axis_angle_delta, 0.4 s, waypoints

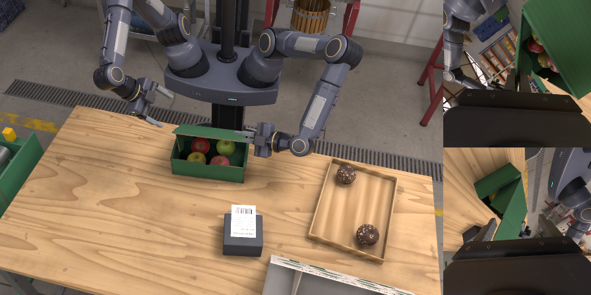R 464 -124 255, -28 58 -76, -90 12 42, 92. L 435 118 155, -21 -95 -23, 65 4 -76, 8. Base. Camera 1391 217 1246, -63 -10 -77, -18 98 2

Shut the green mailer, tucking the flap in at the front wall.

right position: 0.9 9.3 2.3; rotation: -0.76 -0.52 0.38 28.1
left position: -0.2 0.0 -0.1; rotation: -0.16 -0.30 -0.94 0.4; gripper: 0.0
base: 0.0 0.0 0.0
